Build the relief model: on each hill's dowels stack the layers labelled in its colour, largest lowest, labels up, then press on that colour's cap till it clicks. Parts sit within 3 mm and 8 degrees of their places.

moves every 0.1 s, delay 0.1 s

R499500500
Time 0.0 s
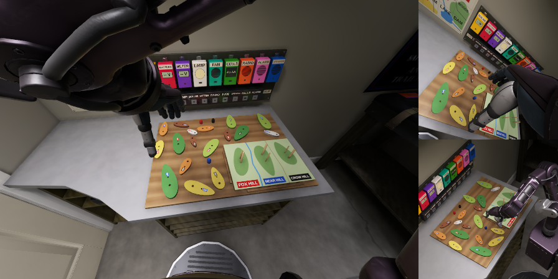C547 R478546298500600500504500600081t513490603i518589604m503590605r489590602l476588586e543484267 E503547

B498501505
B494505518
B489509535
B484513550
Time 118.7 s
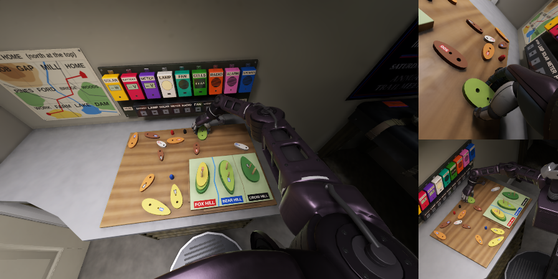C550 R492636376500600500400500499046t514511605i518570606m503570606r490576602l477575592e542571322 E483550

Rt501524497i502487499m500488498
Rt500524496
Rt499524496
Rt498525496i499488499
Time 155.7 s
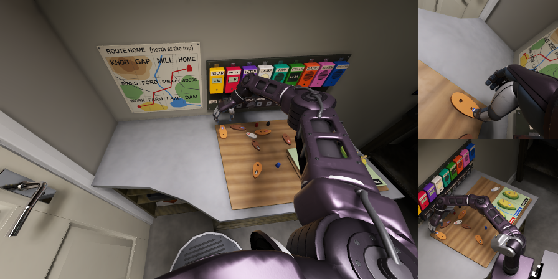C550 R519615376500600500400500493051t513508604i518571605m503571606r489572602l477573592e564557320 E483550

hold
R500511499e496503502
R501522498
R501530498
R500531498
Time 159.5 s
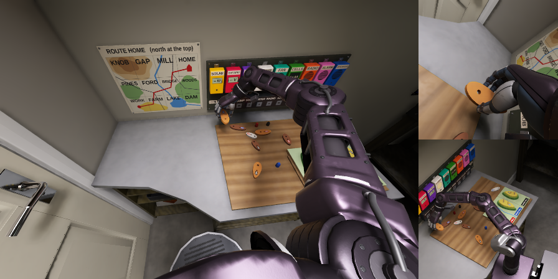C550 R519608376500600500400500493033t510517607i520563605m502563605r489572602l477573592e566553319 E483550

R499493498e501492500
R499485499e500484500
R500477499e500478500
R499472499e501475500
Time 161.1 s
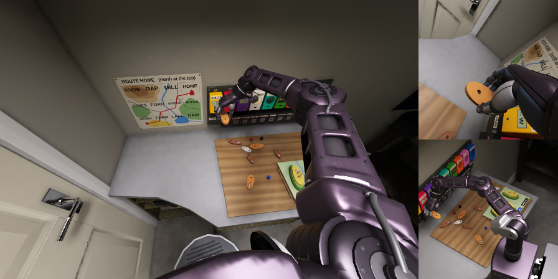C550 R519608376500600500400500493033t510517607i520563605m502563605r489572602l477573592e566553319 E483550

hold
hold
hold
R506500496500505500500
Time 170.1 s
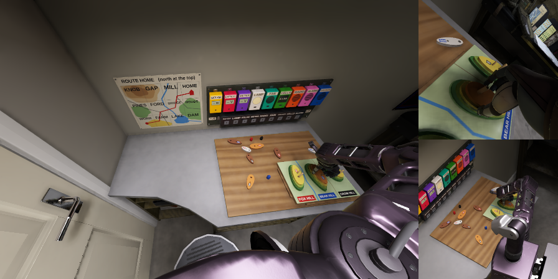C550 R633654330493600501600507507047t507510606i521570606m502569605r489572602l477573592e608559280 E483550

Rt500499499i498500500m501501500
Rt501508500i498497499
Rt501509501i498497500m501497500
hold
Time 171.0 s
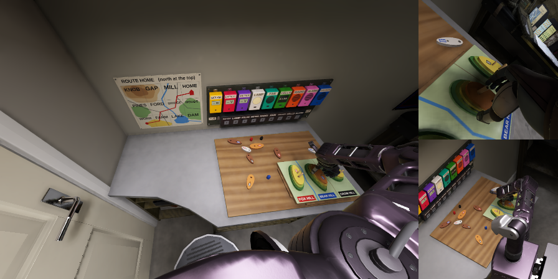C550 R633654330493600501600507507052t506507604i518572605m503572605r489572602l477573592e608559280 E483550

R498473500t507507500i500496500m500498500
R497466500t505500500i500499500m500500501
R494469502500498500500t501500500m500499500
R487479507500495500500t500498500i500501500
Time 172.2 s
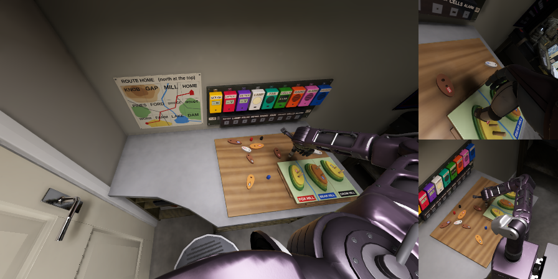C550 R602641348495600501589504545049t512509604i518570605m503571605r489571602l477573592e606558283 E483550

R450503529501482499500
R450503529501482499500
R450503529501482499500
R450503529501482499500
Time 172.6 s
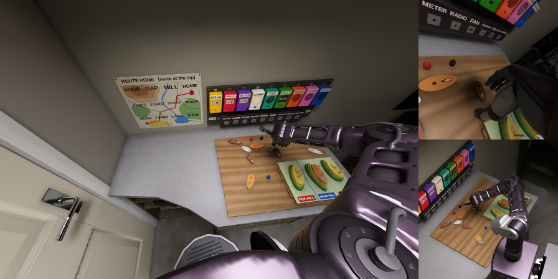C550 R582642360497600500575502566049t512509604i518570605m503571605r489571602l477573592e599561295 E483550

R449503529500481499500
R449503529500481499500
R450502529501482499500e469504525
R450502529501482499500e467504524
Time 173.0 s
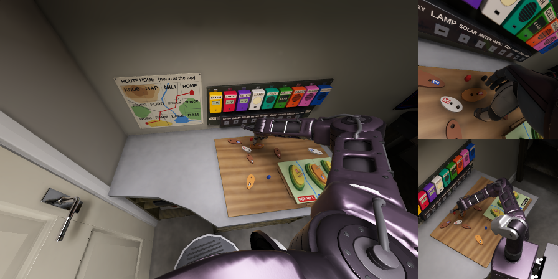C550 R565644370498600500558501582049t512509604i518570605m503571605r489571602l477573592e588564305 E483550

R451502528501482499500e465503523
R457502524500484499500e469506517
R465501520500487499500e473505513
R475501513500491500500
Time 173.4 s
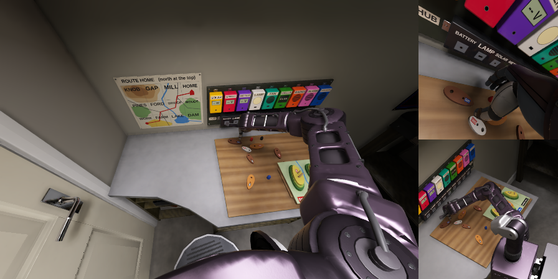C550 R544645382500600500534501594049t512509604i518570605m503571605r489571602l477573592e575566314 E483550

R483500508501494500500
R492499504501497500500
R497499501
hold
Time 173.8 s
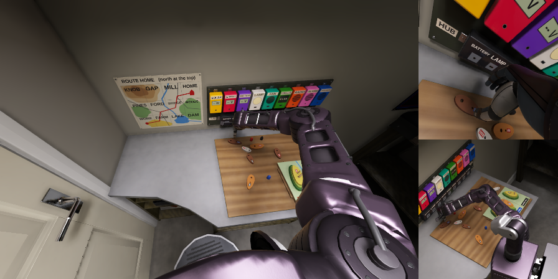C550 R538646386500600500527500596049t512509604i518570605m503571605r489571602l477573592e568567317 E483550

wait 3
R500499498
hold
R500499498
hold
hold
R500511499
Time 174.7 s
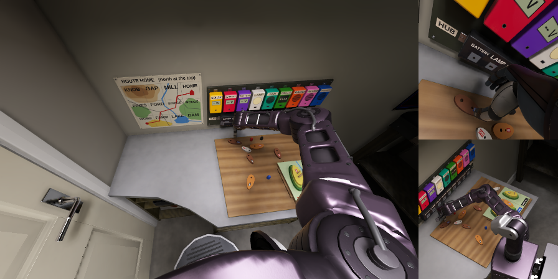C550 R538646386500600500527500596049t512509604i518570605m503571605r489571602l477573592e568567317 E483550

R500522499
R499530499500499500500
R499531499
R499528499
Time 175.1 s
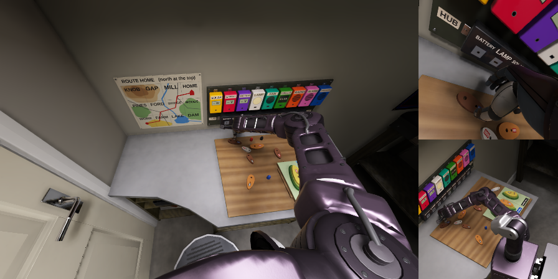C550 R538653386500600500527500596049t512509604i518570605m503571605r489571602l477573592e566572317 E483550

R499523499
R499517499
R500512499
R500508499
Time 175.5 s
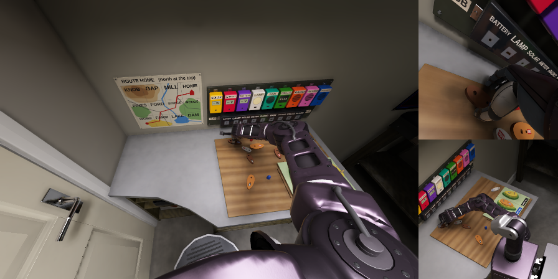C550 R538663386500600500526500596049t512509604i518570605m503571605r489571602l477573592e561579316 E483550

R499505499
hold
hold
hold
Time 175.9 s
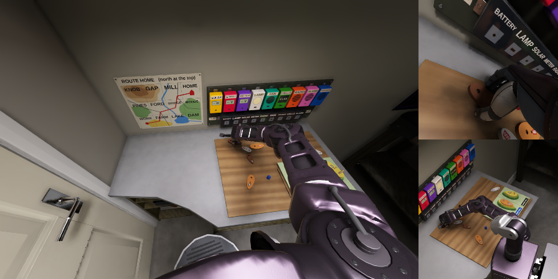C550 R538666386500600500526500596049t512509604i518570605m503571605r489571602l477573592e559581316 E483550

Rt502514500i500492500m500492500
Rt502516501i502494501m499494502
Rt502518499i501489499m499490498
Rt502518498i500489498m500489497
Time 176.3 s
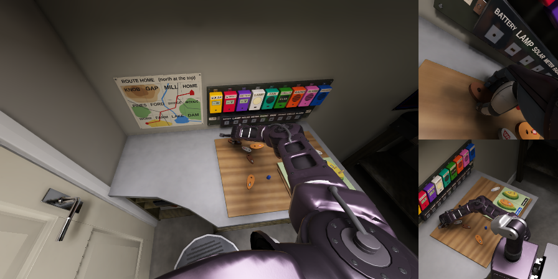C550 R538666386500600500526500596032t514521605i519565606m503565606r489571602l477573592e559581316 E483550

Rt502521496i500488498m500488497
Rt501523494i500488497m501489496
Rt500524494m501489496
Rt499524494
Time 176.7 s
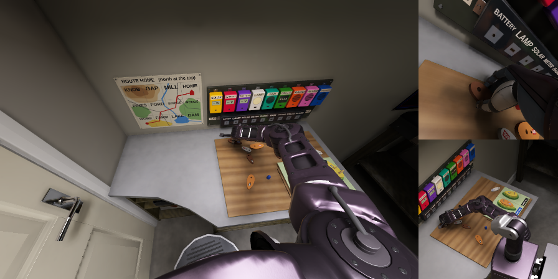C550 R538666386500600500526500596027t515522606i520562605m503561605r489571602l477573592e559581316 E483550

Ri499488497
hold
hold
R501491498e505490503
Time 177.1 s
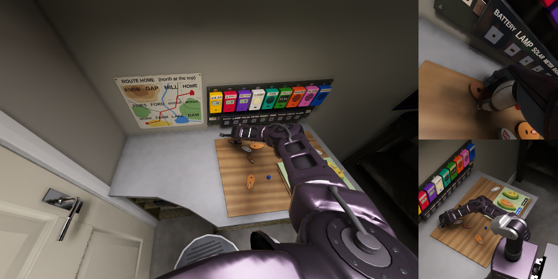C550 R538665386500600500526500596027t513522607i520562605m503561605r489571602l477573592e559581316 E483550

R503482497500501500500
R510480493500504500500
R518484487500507500500
R531486479500511501500
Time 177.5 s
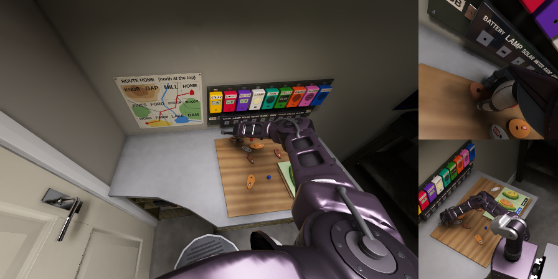C550 R541660384500600500530500595027t513521607i520561605m503561605r489571602l477573592e564576316 E483550

R542487473500514501500
R549487469499516501500
R549487469499517502500
R548487469499517502500e536485477
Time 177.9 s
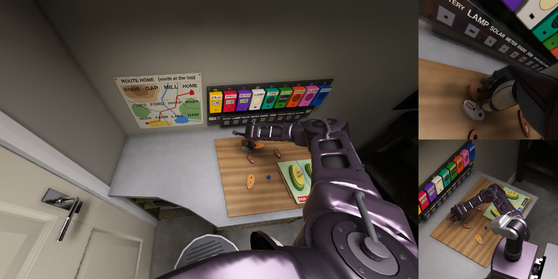C550 R558655374498600500548501588027t513521607i520561605m503561605r489571602l477573592e578571311 E483550

R548488469499517501500
R548487469499517501500
R548488469499517501500
R548487469499517502500
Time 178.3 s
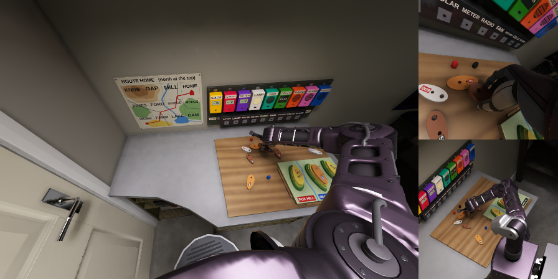C550 R578650362496600500567503574027t513521607i520561605m503561605r489571602l477573592e593566301 E483550

R548488469498517502500
R548487469498517501500
R548487470498517501500
R548487470498517501500
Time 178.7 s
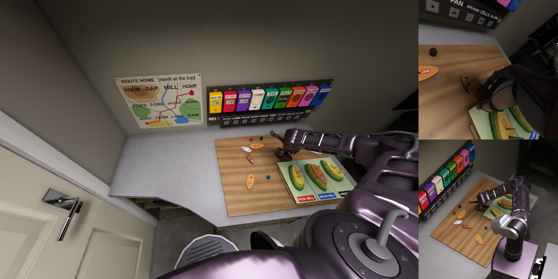C550 R595646351494600499581506558027t513521607i520561605m503561605r489571602l477573592e603561288 E483550

R549488470498517501500
R549489469499517501500
R548491469499517501500
R546495470498516501500
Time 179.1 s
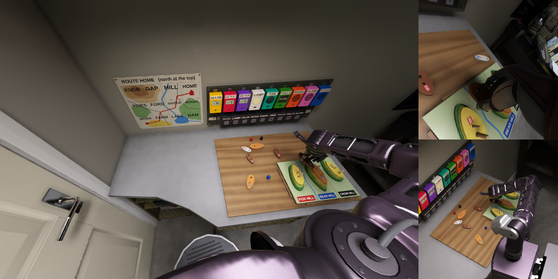C550 R617641338491600499593509534027t513521607i520561605m503561605r489571602l477573592e610557276 E483550

R542498473498515501500
R528501482498510501500
R513503492499505500500
R504505498
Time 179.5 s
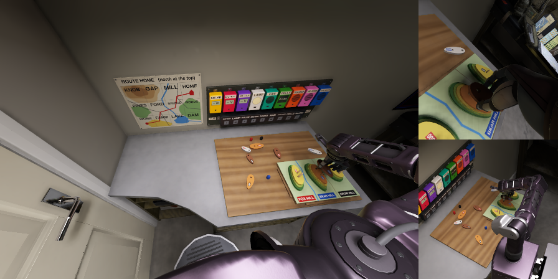C550 R631640329489599498598511518027t513521607i520561605m503561605r489571602l477573592e612555269 E483550

R501505499
hold
hold
hold
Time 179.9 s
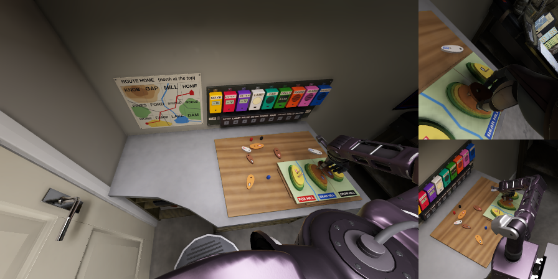C550 R633642328489599498598511517027t513521607i520561605m503561605r489571602l477573592e612555270 E483550

hold
hold
R498499501
hold
hold
R498500500
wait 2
R499501500500502499500
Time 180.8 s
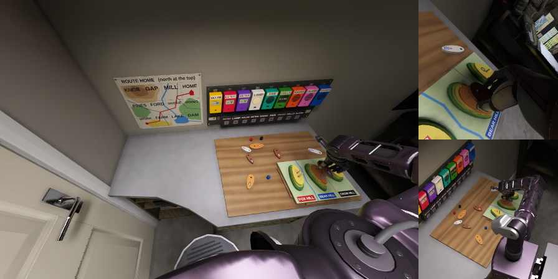C550 R632642329489599498598511517027t513521607i520561605m503561605r489571602l477573592e612555270 E483550

R500502501500503498500
R500504501
R499506501
R498508500500501500500
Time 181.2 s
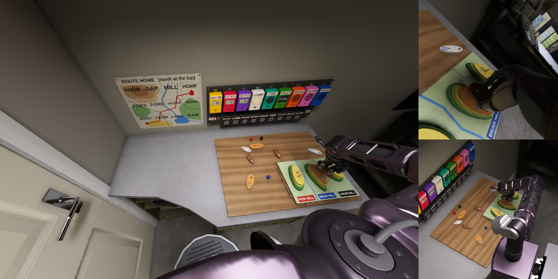C550 R633643329491600499599509514027t513521607i520561605m503561605r489571602l477573592e611556272 E483550

R499509499
R499510499
R499510500
hold
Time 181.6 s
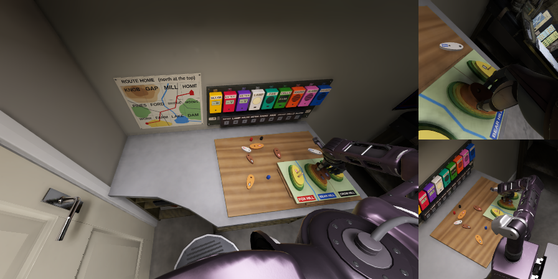C550 R632647329491600499599509513027t512521607i520561605m503561605r489571602l477573592e610557274 E483550

hold
hold
R499503499
R499507500
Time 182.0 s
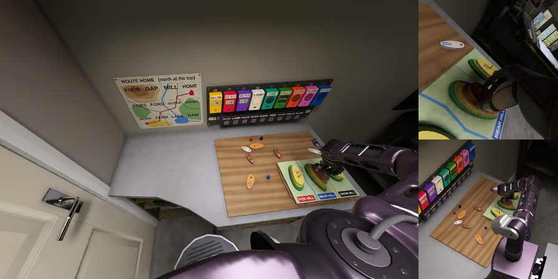C550 R632648329491600499599509513027t512521607i520561605m503561605r489571602l477573592e610558275 E483550

R499508500
R499506500
hold
hold
